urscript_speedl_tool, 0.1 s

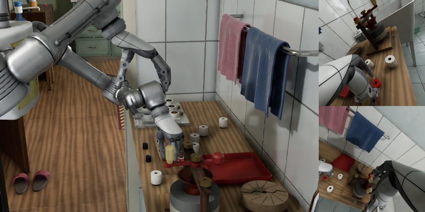R -47 324 1034, 0 100 0, 100 0 -4, 104, tips 9 -10 133, 25 112 135, 7 113 135, -11 113 131. L 31 661 1263, 0 100 0, -64 0 77, 22, tips 14 -24 134, 17 -77 136, 7 -46 80, -11 -44 71. Base. Camera 1492, 0 35 94, 100 0 0

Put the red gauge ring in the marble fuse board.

speedl(in_tool([0.000, 0.000, 0.000, 0.00, 0.00, 0.00]), a=5) # right
rq_move(0) # right
set_thumb([0.000, 0.000, 0.000]) # right
set_index([0.000, 0.000, 0.000]) # right
set_middle([0.000, 0.000, 0.000]) # right
set_ring([0.000, 0.000, 0.000]) # right
speedl(in_tool([-0.003, -0.002, 0.045, 0.00, 0.00, 0.00]), a=5) # left
rq_move(213) # left
set_thumb([0.003, -0.025, 0.000]) # left
set_index([0.000, 0.029, 0.000]) # left
set_middle([0.000, 0.000, 0.000]) # left
set_ring([0.000, 0.000, 0.000]) # left
set_base([0.000, 0.000, 0.00])
